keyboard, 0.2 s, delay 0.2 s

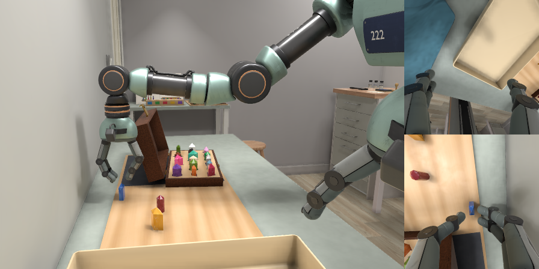R -204 273 780, 0 100 0, -100 0 -5, 21, tips 0 -20 146, 12 18 147, -12 18 147. L 161 159 254, -4 97 26, -64 -22 74, 126, tips 0 75 145, 12 -74 147, -12 -74 147. Base. Camera 348, 0 21 98, 100 0 0

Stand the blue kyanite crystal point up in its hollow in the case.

R> f8 w1
